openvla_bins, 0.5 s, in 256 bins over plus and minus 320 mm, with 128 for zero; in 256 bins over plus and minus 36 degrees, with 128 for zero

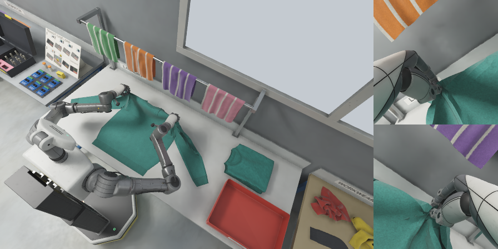R -94 -36 1521, 17 9 98, 50 -86 -1, 0, tips 19 50 132, 25 60 135, 7 59 135, -12 54 132. L -469 -253 1610, 18 9 98, -50 87 1, 0, tips 19 -49 131, 19 -62 134, 6 -58 133, -12 -58 132. Base. Camera 1461, 11 -53 -84

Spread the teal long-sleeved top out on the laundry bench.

123 125 100 157 145 121 0 128 129 128 128 128 128 128 128 128 128 128 128 123 125 100 157 145 122 0 128 128 128 128 128 128 128 128 128 128 129 128 128 128 128
